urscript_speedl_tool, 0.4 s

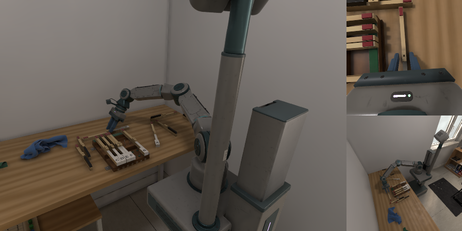R -340 616 1128, -43 84 -34, -62 0 79, 28. Base. Camera 649, 2 41 91, 100 -5 0

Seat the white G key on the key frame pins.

speedl(in_tool([0.000, -0.001, 0.002, 0.00, 0.00, 0.00]), a=5)
rq_move(190)
set_base([0.000, 0.000, 0.000])
